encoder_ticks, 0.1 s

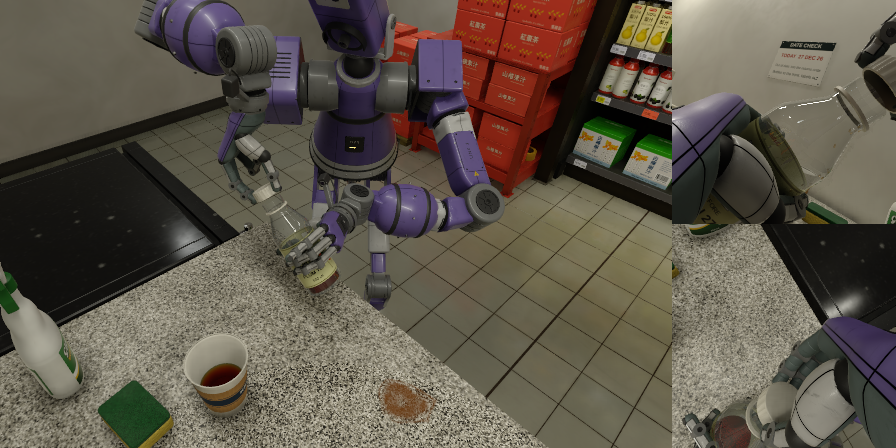R joints -10 141 60 97 -61 89 -24, 516 -158 230, 28 52 -80, -17 -80 -58, 34, tips 15 21 124, 23 70 125, 7 71 125, -10 43 56. L joints 82 22 -74 113 -34 -57 134, 563 -119 124, 56 -79 -25, -76 -37 -54, 45, tips 20 -26 121, 22 -104 125, 4 -68 123, -14 -70 120. Torso joints 376. Camera 1120 -15 658, -77 -2 -64, -4 100 1
1931,3651,2727,3153,1353,3055,1771,34,15,21,124,23,70,125,7,71,125,-10,43,56,2982,2296,1202,3330,1662,1397,3576,45,20,-26,121,22,-104,125,4,-68,123,-14,-70,120,376

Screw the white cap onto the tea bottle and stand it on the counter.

1931,3651,2727,3154,1353,3053,1773,19,18,50,116,21,56,121,6,56,120,-10,43,55,2983,2296,1202,3331,1664,1396,3574,30,21,-64,104,22,-93,128,5,-56,117,-13,-58,116,376
